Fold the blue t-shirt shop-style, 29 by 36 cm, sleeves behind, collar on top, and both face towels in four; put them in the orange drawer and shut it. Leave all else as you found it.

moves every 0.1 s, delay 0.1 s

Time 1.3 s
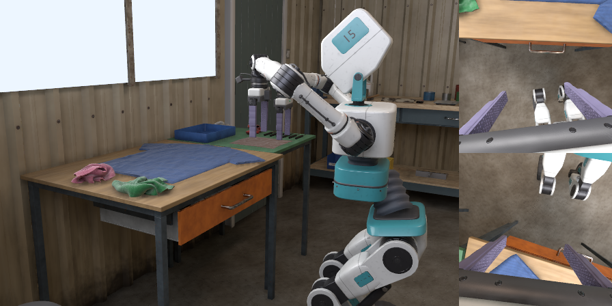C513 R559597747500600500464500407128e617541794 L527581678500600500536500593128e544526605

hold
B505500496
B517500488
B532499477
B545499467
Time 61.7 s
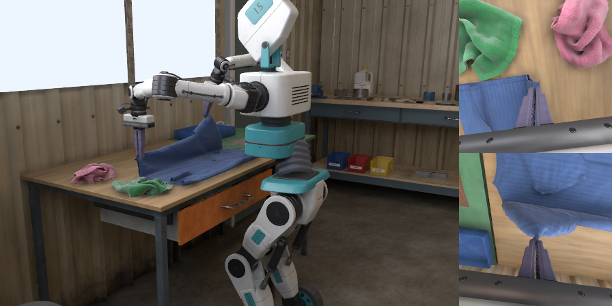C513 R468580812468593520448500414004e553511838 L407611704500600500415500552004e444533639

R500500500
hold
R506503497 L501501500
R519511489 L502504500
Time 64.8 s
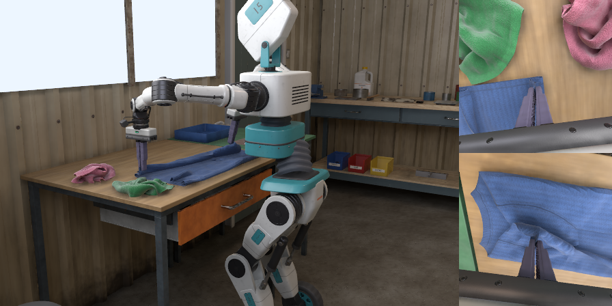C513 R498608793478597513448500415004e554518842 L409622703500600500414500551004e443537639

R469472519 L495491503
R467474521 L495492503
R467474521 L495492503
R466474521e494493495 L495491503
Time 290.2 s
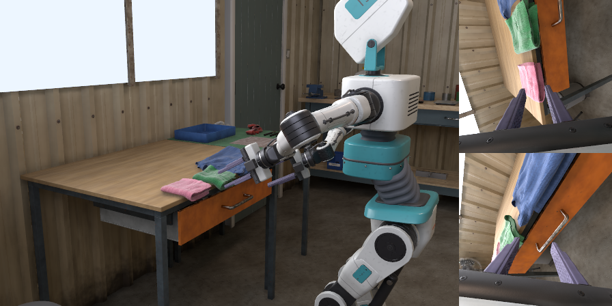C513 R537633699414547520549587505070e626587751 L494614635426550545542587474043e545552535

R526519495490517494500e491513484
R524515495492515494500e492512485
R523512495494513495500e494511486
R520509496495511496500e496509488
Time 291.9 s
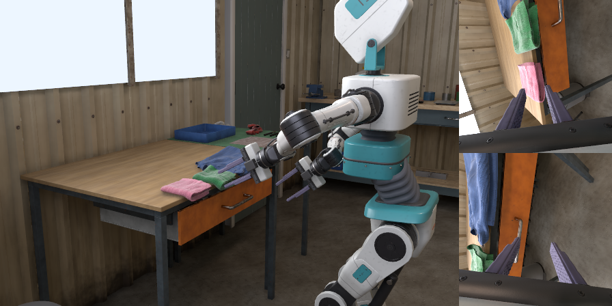C513 R550646698435564540555577467054e620594741 L494614635426550545542587474043e545552535

R462510516500500500492e490491500
R462510515e489492498
R462510515500500501492e490494497
R463510516e490495495
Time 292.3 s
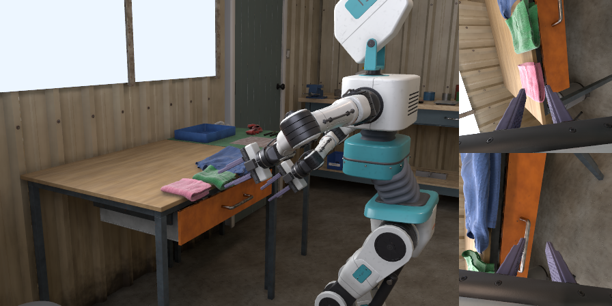C513 R533651705435564541555577467038e616591740 L494614635426550545542587474043e545552535

R465510515499500500500e490496494
R474511511e493498494
R483512509
R487513508
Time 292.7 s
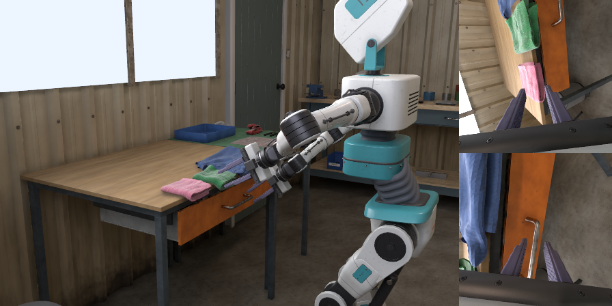C513 R521656711435564540555577466038e612590737 L494614635426550545542587474043e545552535

R487514508
R487513507
R488512506
R493507504
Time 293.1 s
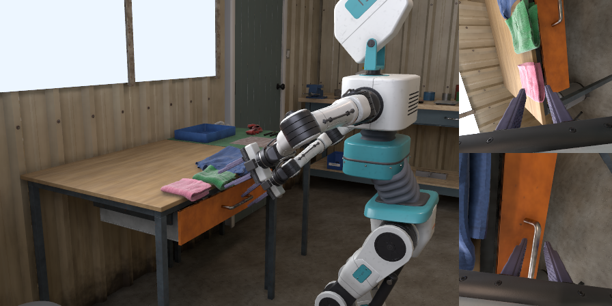C513 R515662714435564540555577466038e611591734 L494614635426550545542587474043e545552535

hold
hold
R500500500500500500462
hold
R500500500
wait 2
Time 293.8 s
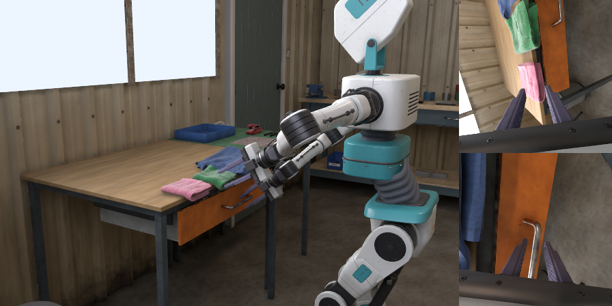C513 R515662714435564540555577466035e611591734 L494614635426550545542587474043e545552535

hold
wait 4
R502501499
R504501498
R506501497499500499500
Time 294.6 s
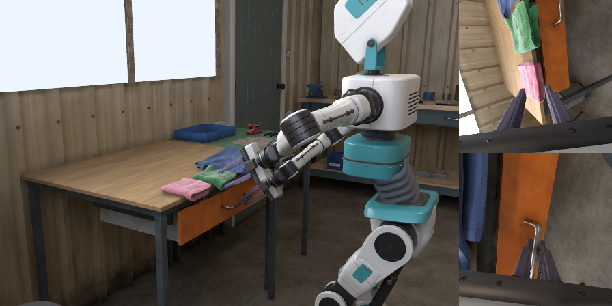C513 R514662714435564540555577467014e611591734 L494614635426550545542587474043e545552535

R508502495499500498500
R510502494
R512502493498500498500
R514502492498500497500
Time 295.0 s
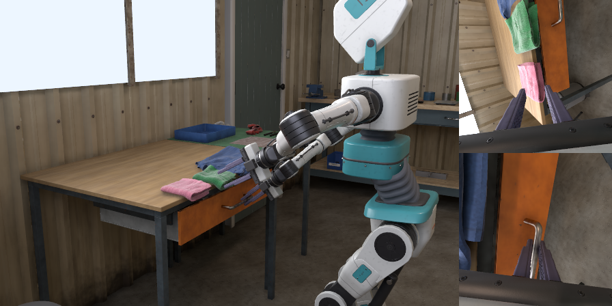C513 R515662714435565540555576466014e611591734 L493614635426550545543587474043e545552535

R514502492
R513502492498501497500
R513503492
hold
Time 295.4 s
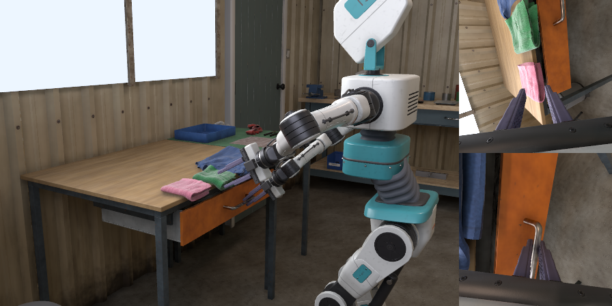C513 R517662713437567539557574465014e612591735 L493614635426550545542587474043e545552535

hold
hold
R510503494499500498500
R515503491497500496500
R520504488496500494500
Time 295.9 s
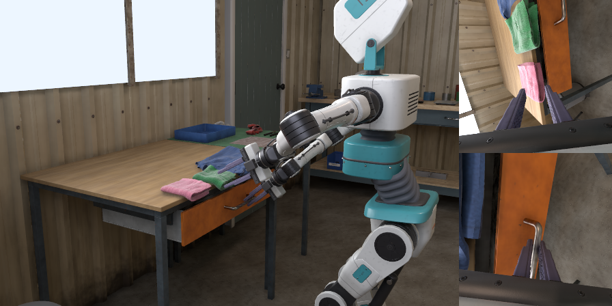C513 R518662712437567539558574465014e612591735 L493614635426550545542587474043e545552535

R523505486495500493500
R523505486495501493500
R523505486495501494500
R524505486496501494500
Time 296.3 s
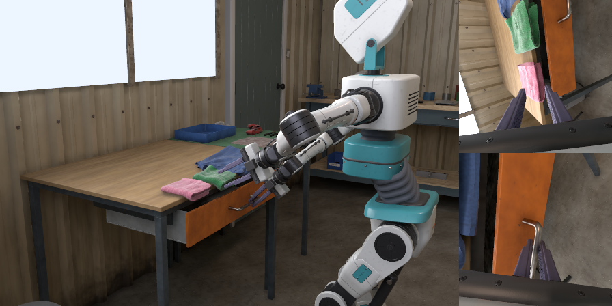C513 R524662709442574535563568462014e613591737 L493614635426550545542587474043e545552535

R524505486495500493500
R524505486495500493500
R524505486495501494500
R524505486495501493500
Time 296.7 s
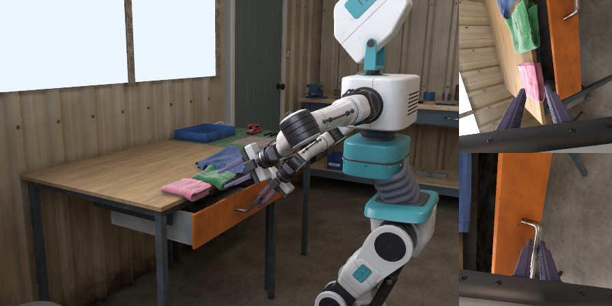C513 R530662705447579532567562459014e615592738 L493614635426550545542587474043e545552535

R524505486495501493500
R524505486495501493500
R524505485495500493500
R524505485495500493500
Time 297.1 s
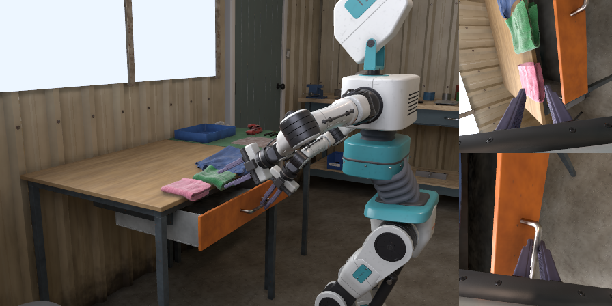C513 R536662701453584529571555456014e615592738 L493614635426550545542587474043e545552535

R525505485495501493500
R525505485495501493500
R524506486495501493500
R524506486495501493500
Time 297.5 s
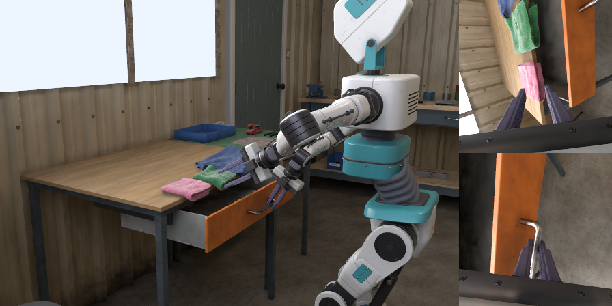C513 R543663697459588525575548454014e616593739 L493614635426550545542587474043e545552535

R525506485495500493500
R526506485495500492500
R525506485495501492500
R525506485495501492500
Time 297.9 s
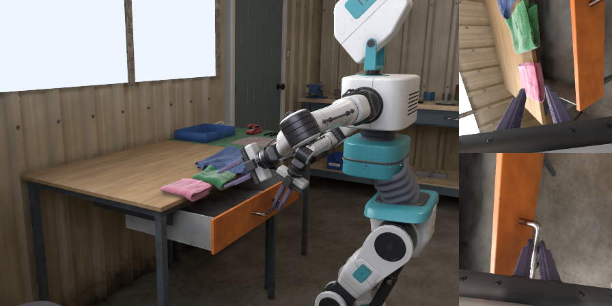C513 R549663693465591521578541453014e617593739 L493614635426550545542587474043e545552535

R525506485495501492500
R526506485495500493500
R526506485495500492500
R526507485495501492500
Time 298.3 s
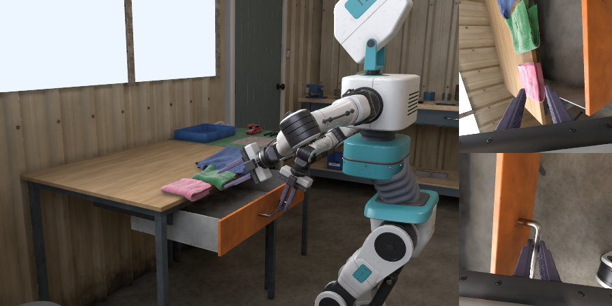C513 R555663690471594518580534451014e618594739 L493614635426550545542587474043e545552535

R525507485495501492500
R525507485495500492500
R520507488
hold
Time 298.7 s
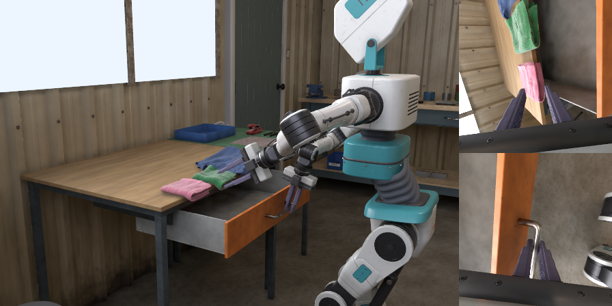C513 R561663686478596514582526450014e619595738 L494614635426550545542587474043e545552535

hold
hold
R512507493497501496500
R514507492
R516507491496501496500
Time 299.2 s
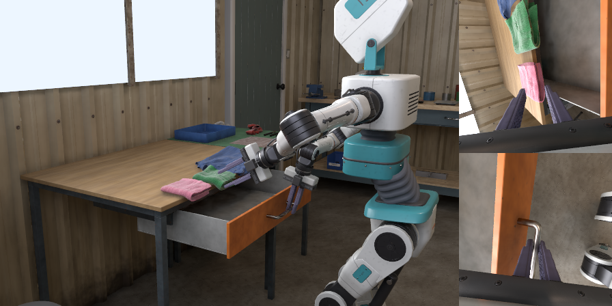C513 R562663685478597514582526450014e619595738 L494614635426550545542587474043e545552535

R517507490
R516507491497501496500
R516507491497501495500
R517507491
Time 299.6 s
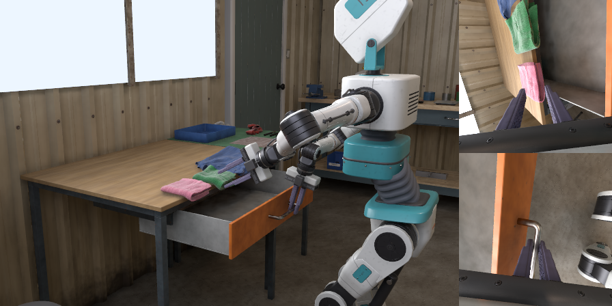C513 R564663684480597512583524449014e619596738 L494614635426550545542587474043e545552535

R517507490497501496500
R517507490497501496500
R516507491496501495500
R516507491
